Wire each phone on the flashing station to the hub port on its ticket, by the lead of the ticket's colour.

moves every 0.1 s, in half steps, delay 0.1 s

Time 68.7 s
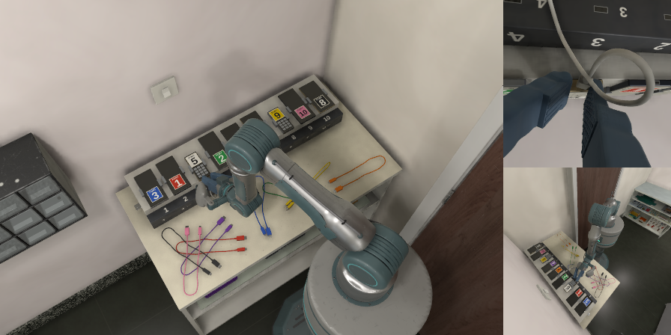C561 R441874444439553559422473444017e489744400

R555462482490466491500
R574470477487452485500
R587486473487442480500
R591500474488438478500
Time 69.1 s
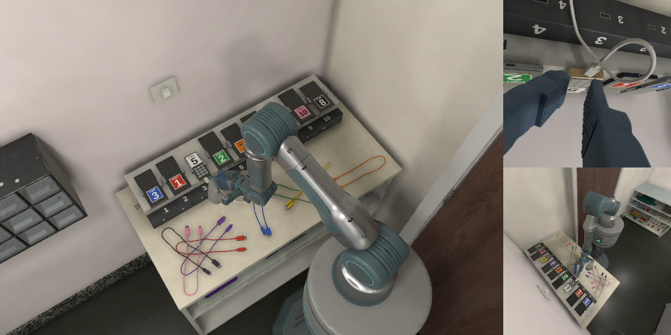C561 R451867441432559542434473430020e502734407

R593504475491436476500
R595504475494434472500
R596504476498434470500
R597506478502436472500
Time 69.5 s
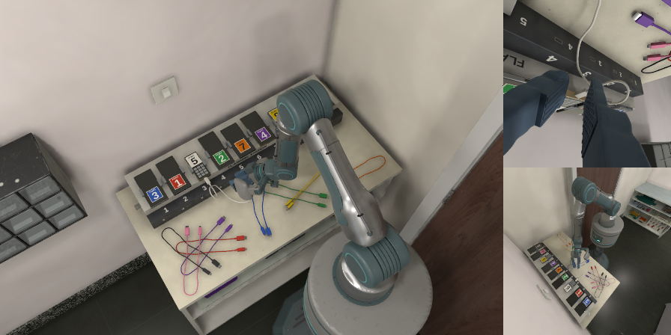C561 R469868435432573507466477409020e521726417

R596506481507436472500
R594504482510436472500
R593504481513436475500
R592504482516436477500
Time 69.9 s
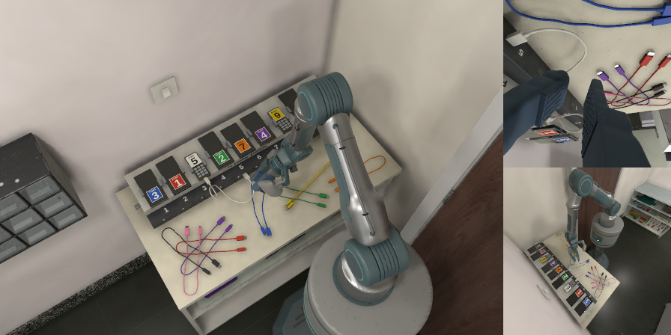C561 R488869431449584483506483402020e532722418

R592504482520436480500
R586512486523436481500
R574530487523436484500
R554554491521444487500
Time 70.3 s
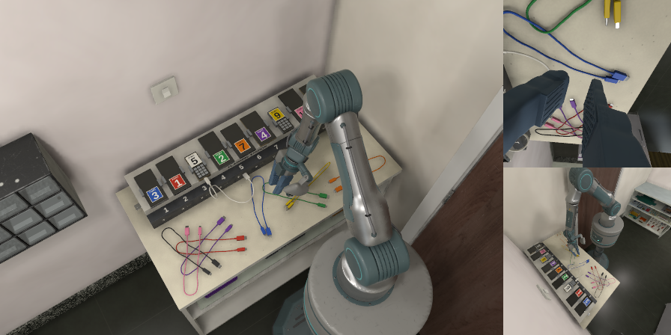C561 R506870428470592476546492412020e536719417

R529574494517454492500
R511572499512466494500
R504552498510478495500
R503528497506490497500
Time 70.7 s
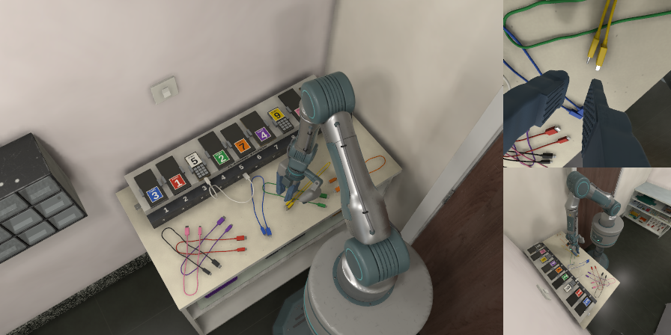C561 R514884428483596479573498432020e532727422

R502510496
hold
hold
hold
hold
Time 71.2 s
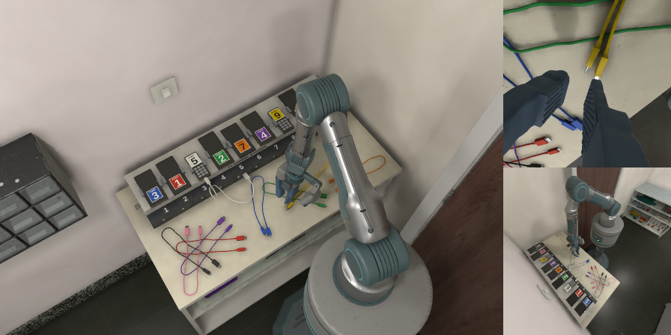C561 R514888428485597481576499435020e531730424

R499498496
hold
R499498496
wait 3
R497512497
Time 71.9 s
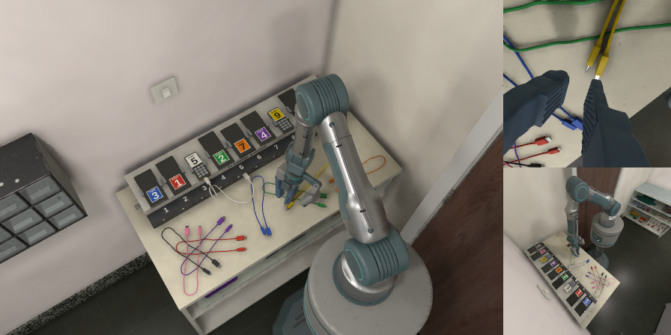C561 R514888427485597481576499435020e530730424

R496526495
R496538495
R499540496
R500532497
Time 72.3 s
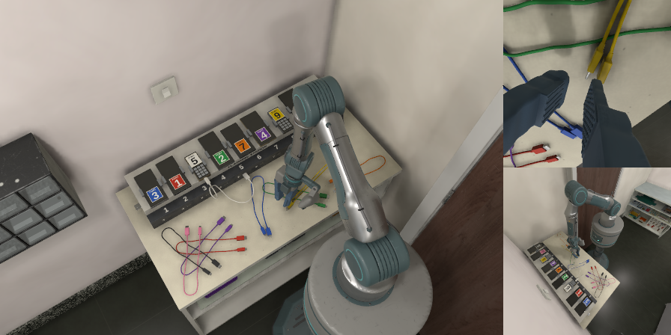C561 R513893427485597481576499435020e529735426

R502520499500502500500
R505506493
R509496489
R512496487
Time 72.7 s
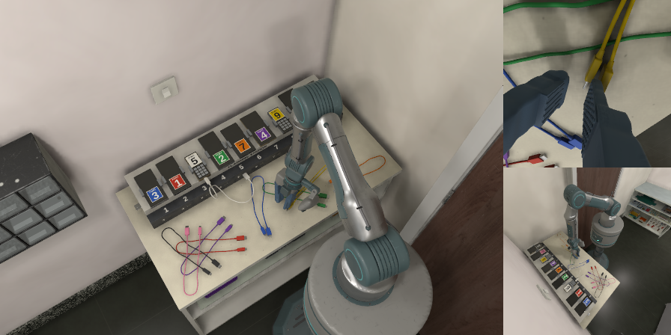C561 R514897426485597481575499434020e528739428

R513498488
R512502487
R512506487
R511508488
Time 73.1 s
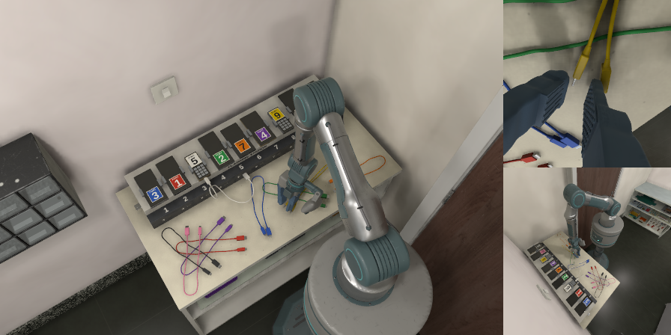C561 R516897424484597481575499434020e530739428

R512510487500498500500
R515512484500490500500
R520512480500482500500
R525512477500474500500
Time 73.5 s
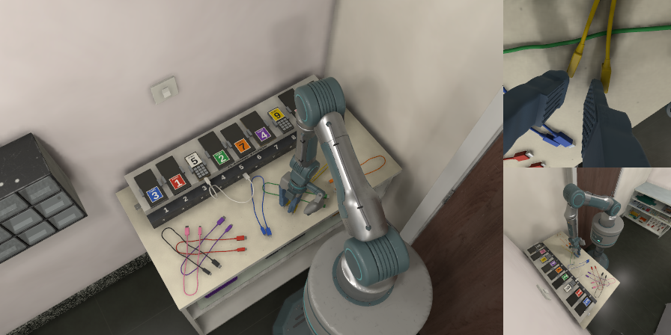C561 R517897423485597481578500438020e530739429

R530512474499468498500
R532512473499466498500
R530512472499468498500
R528512476499472498500
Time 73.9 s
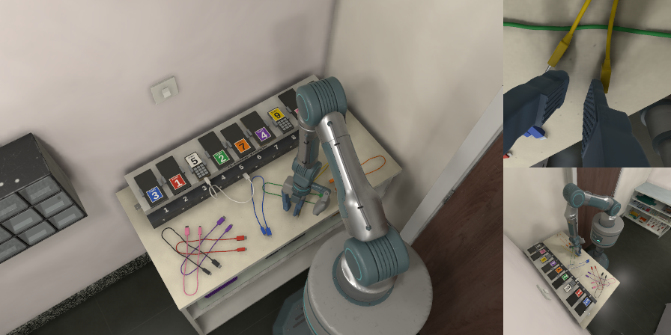C561 R522897420489597478590500456020e531739429

R522510481499478498500
R515498485
R509484490
R504462494
